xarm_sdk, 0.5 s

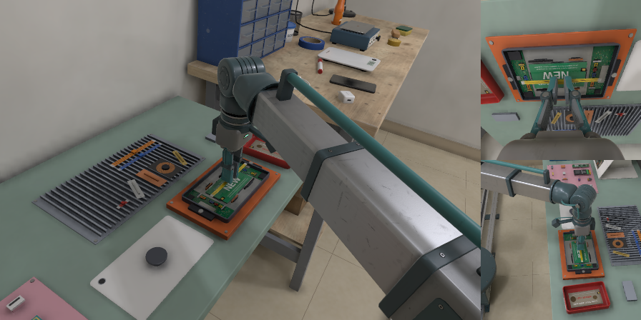R 681 -379 52, 1 0 -100, 0 100 0, 11. Camera 403 129 509, 37 -72 -58, -85 -51 10
arm.set_servo_cartesian([681.3, -379.2, 51.8, 180.0, 0.3, 179.9])
arm.set_gripper_position(96)

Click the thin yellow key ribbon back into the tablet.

arm.set_servo_cartesian([660.0, -382.1, 40.2, 180.0, 0.0, 179.9])
arm.set_gripper_position(54)
